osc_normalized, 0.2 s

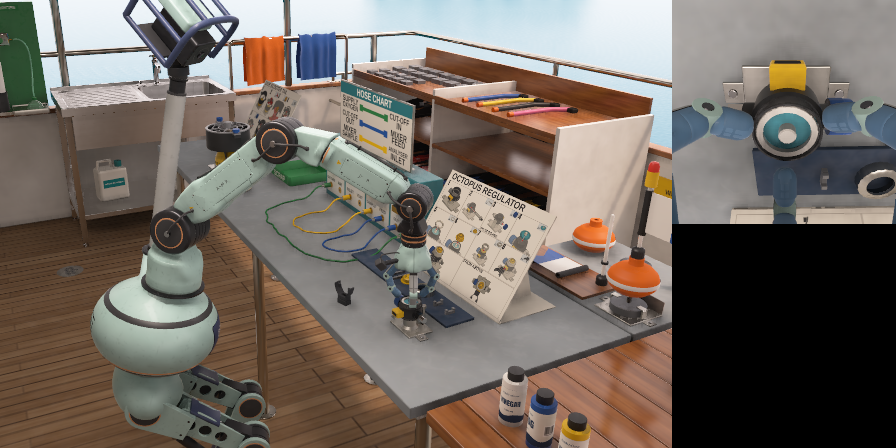R 507 -277 83, 2 1 -100, 24 97 1, 51, tips 0 -31 133, 32 19 137, -28 17 134. Base. Camera 50 -1683 883, 17 91 -38, 98 -19 0

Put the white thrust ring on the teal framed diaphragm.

[0.002, 0.001, 0.115, 0.000, 0.000, 0.000, 0.29, 0.000, -0.009, 0.009, -0.027, -0.017, -0.023, 0.000, 0.000, 0.000, 0.000, 0.000, 0.000]
